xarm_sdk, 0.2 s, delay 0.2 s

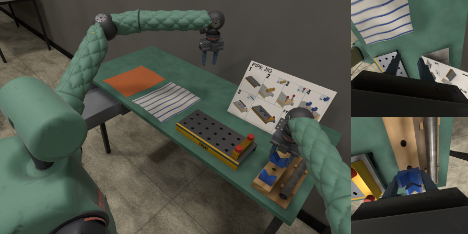R 826 -196 961, 0 0 -100, 27 -96 0, 56. L 861 348 1130, 0 0 -100, 96 -27 0, 46. Base. Camera 141 -471 1665, 42 64 -64, 85 -52 4
right.set_servo_cartesian([825.6, -195.8, 961.4, 179.8, 0.2, 15.8])
right.set_gripper_position(432)
left.set_servo_cartesian([861.0, 347.9, 1130.0, 179.9, 0.0, 74.5])
left.set_gripper_position(353)
base.move(0.0, 0.0, 0.0)

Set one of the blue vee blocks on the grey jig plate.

right.set_servo_cartesian([816.7, -168.3, 1007.8, 180.0, 0.1, 5.6])
right.set_gripper_position(354)
left.set_servo_cartesian([860.5, 348.0, 1130.3, 179.9, 0.0, 74.5])
